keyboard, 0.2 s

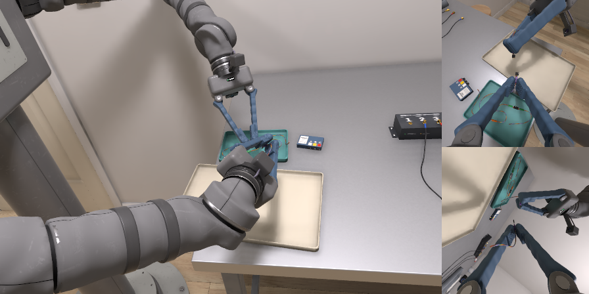R 31 430 538, 33 25 91, -60 -69 41, 1. L -7 466 611, 20 72 -66, -97 5 -24, 3. Camera 548, -10 61 78, 99 15 0

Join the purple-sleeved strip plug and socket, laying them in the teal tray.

R> f1 w3 i2 e3 j7 x1 L> d1 r1 s3 q4 j2 x3
